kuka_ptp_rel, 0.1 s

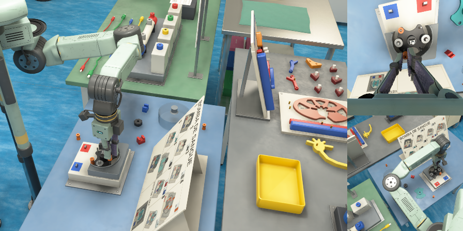R joints 27 102 79 101 76 98 98, 314 -483 113, 0 0 -100, 76 65 0, 10. Torso joints 616. Base. Camera 41 -1254 975, 41 63 -66, 86 -50 6

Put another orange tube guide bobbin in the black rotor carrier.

PTP_REL {A1 -0.04, A2 0.01, A3 -0.03, A4 0.05, A5 -0.01, A6 0.00, A7 -0.02}
GRIP(0.0)
